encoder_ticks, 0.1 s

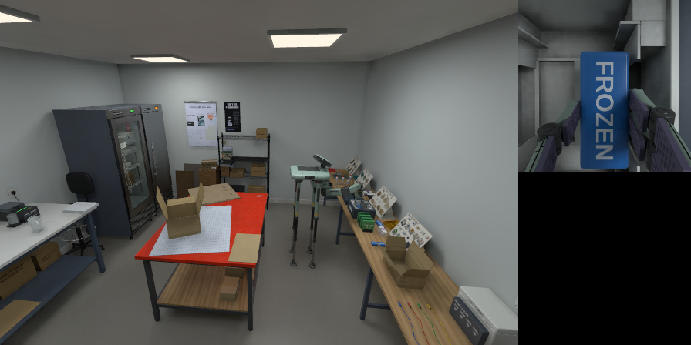R joints 70 112 -82 124 -76 97 145, 606 -95 916, -1 -27 -96, -100 2 0, 49. Torso joints 618. Base. Camera -387 -2792 2255, -8 94 -33, 100 8 0
2849,3320,1117,3458,1183,3154,3701,49,618,0,0,2048

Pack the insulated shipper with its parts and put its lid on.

2843,3294,1078,3476,1141,3133,3718,38,618,0,0,2048
